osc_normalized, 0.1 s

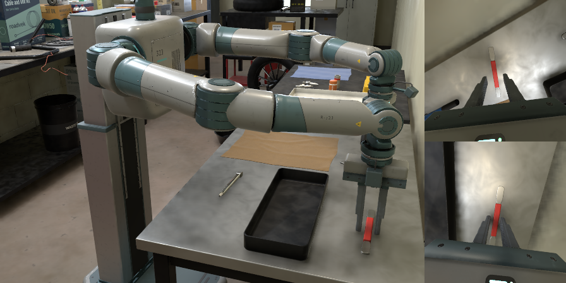R 800 -287 15, 0 0 -100, 100 4 0, 28. L 773 47 64, 0 0 -100, -27 -96 0, 46. Base. Camera 848 -1226 584, -39 84 -37, 91 41 -2

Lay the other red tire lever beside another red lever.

[-0.002, -0.002, 0.009, 0.000, 0.000, 0.000, 0.95, -0.006, 0.000, -0.067, 0.000, 0.000, 0.000, 0.27, 0.000, 0.000, 0.000]
